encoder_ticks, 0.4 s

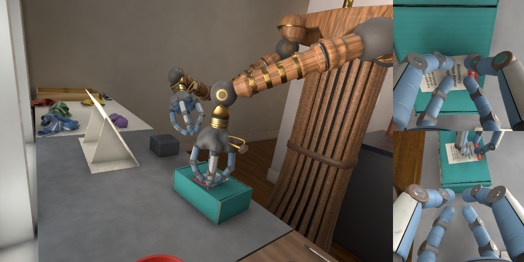R joints 44 45 -58 86 79 -86 67, 757 -132 1055, 8 72 -69, 76 -49 -42, 25, tips 0 -22 179, 22 0 179, 0 22 179, -23 0 179. L joints 16 90 -121 68 101 -60 -79, 807 83 958, 3 1 -100, 62 78 3, 32, tips 0 26 179, 25 0 179, 0 -25 178, -25 0 178. Torso joints 477. Base. Camera 1262 598 1323, -57 -77 -29, -82 56 11
2543,2557,1389,3025,2952,1072,2810,25,0,-22,179,22,0,179,0,22,179,-23,0,179,2230,3073,667,2820,3196,1365,1152,32,0,26,179,25,0,179,0,-25,178,-25,0,178,477,0,0,2048

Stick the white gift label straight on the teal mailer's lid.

2545,2556,1389,3028,2951,1072,2811,24,0,-22,179,22,0,179,0,22,179,-23,0,179,2256,3099,663,2912,3176,1379,1214,32,0,26,179,26,0,178,0,-26,179,-25,0,179,477,0,0,2048
